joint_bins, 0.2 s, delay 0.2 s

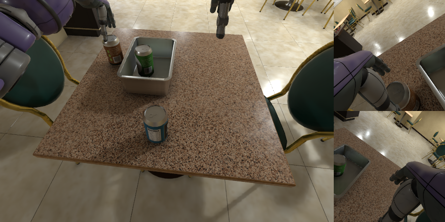R joints 136 32 -73 105 68 -98 69, 558 -60 286, 0 0 -100, 100 0 0, 96, tips 15 -12 123, 21 106 124, 4 106 125, -13 107 122. L joints 113 29 -51 48 49 -69 15, 759 294 145, 0 0 -100, -100 -8 0, 89, tips 15 5 125, 21 -98 126, 4 -99 126, -13 -99 122. Torso joints 275. Camera 198 8 428, 59 7 -80, 11 -99 0

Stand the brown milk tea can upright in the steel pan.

128 128 128 128 128 128 128 255 128 128 128 128 128 128 128 128 128 128 128 128 123 127 128 127 126 133 129 204 128 125 129 128 130 128 128 129 128 128 128 128 128
